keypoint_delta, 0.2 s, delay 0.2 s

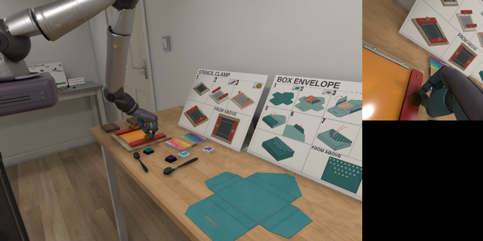R -161 379 962, 2 100 0, 93 -2 37, 0, tips 8 51 117, 16 57 125, 7 44 68, -10 41 60, -21 40 55. Base. Camera 419, -2 32 95, 100 8 0

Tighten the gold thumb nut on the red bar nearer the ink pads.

R499500501500500499500500499t507487506i500499499m500500501r500500500l500500500 B500500500
